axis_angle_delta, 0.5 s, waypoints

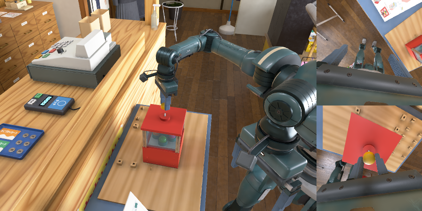R 363 -406 294, 0 0 -100, -5 -100 0, 31. L 406 94 448, 0 0 -100, 0 -100 0, 110. Base. Camera 717 275 876, -34 -72 -61, -91 42 1

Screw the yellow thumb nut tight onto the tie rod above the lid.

right position: 0.0 0.0 -1.4; rotation: -0.57 0.26 -0.78 0.2; gripper: 0.0
left position: 0.0 0.0 0.1
base: 0.0 0.0 0.0
